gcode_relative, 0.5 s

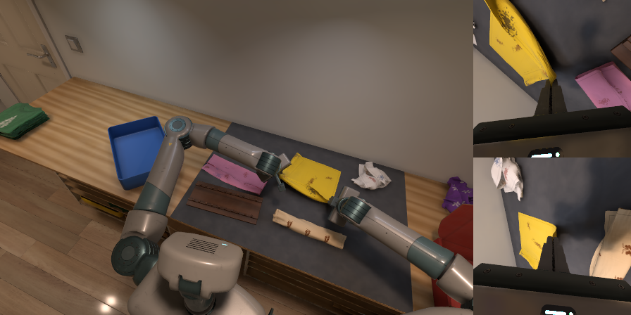R 629 -214 976, 60 19 -78, -80 3 -61, 2. L 663 29 973, 60 -3 -80, -66 53 -52, 3. Base. Camera -41 -122 1820, 60 30 -74, 49 -87 3

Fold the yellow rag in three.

T1 G91 G1 X-30.4 Y2.2 Z-31.3 A-2.5 B-0.5 C-2.0 S0.0
T2 G91 G1 X-30.0 Y1.2 Z-31.2 A-4.3 B-0.2 C5.8 S0.0
